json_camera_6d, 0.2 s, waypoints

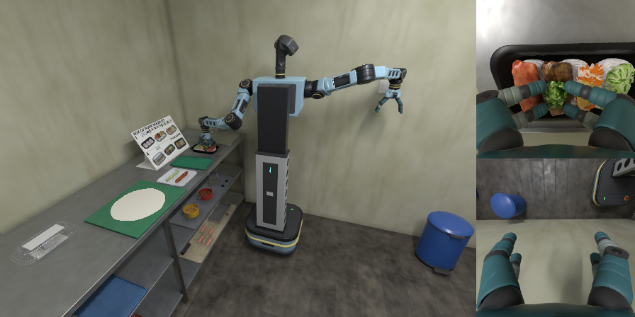R 962 -309 1478, 5 89 45, -93 -13 35, 112, tips 19 -66 131, 19 66 131, -19 66 131, -19 -66 131. L -243 -86 1841, 5 89 46, -91 -14 38, 20, tips 19 18 109, 19 -18 109, -19 -18 109, -19 18 109. Base. Camera 1576, -5 -89 -45
{"right": {"position": [0.962, -0.309, 1.478], "rotation": [-0.373, 0.437, -0.818, -0.926, -0.130, 0.354], "gripper": 0.112, "thumb": [0.019, -0.066, 0.131], "index": [0.019, 0.066, 0.131], "middle": [-0.019, 0.066, 0.131], "ring": [-0.019, -0.066, 0.131]}, "left": {"position": [-0.243, -0.086, 1.841], "rotation": [-0.404, 0.435, -0.804, -0.913, -0.144, 0.381], "gripper": 0.020, "thumb": [0.019, 0.018, 0.109], "index": [0.019, -0.018, 0.109], "middle": [-0.019, -0.018, 0.109], "ring": [-0.019, 0.018, 0.109]}, "base": [0.000, 0.000, 0.000]}

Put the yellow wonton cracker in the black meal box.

{"right": {"position": [0.962, -0.309, 1.478], "rotation": [-0.373, 0.436, -0.819, -0.927, -0.129, 0.353], "gripper": 0.112, "thumb": [0.019, -0.066, 0.131], "index": [0.019, 0.066, 0.131], "middle": [-0.019, 0.066, 0.131], "ring": [-0.019, -0.066, 0.131]}, "left": {"position": [-0.246, -0.089, 1.843], "rotation": [-0.389, 0.438, -0.811, -0.920, -0.137, 0.367], "gripper": 0.017, "thumb": [0.019, 0.017, 0.108], "index": [0.019, -0.017, 0.109], "middle": [-0.019, -0.017, 0.109], "ring": [-0.019, 0.017, 0.109]}, "base": [0.000, 0.000, 0.000]}
